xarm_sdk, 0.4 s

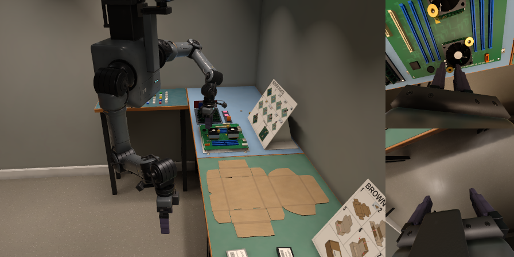R 313 -447 99, 0 0 -100, 24 -97 0, 94. L 271 355 86, 0 0 -100, -8 -100 0, 23. Base. Camera 656 -1265 897, -25 86 -45, 96 28 -1
right.set_servo_cartesian([313.2, -447.4, 99.2, 179.8, -0.1, 13.9])
right.set_gripper_position(850)
left.set_servo_cartesian([271.1, 354.7, 86.4, 179.9, -0.2, -4.7])
left.set_gripper_position(207)
base.move(0.0, 0.0, 0.0)

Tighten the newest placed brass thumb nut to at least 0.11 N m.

left.set_servo_cartesian([271.8, 354.5, 85.6, 180.2, 0.1, 49.8])
base.move(0.2, 0.1, 0.0)
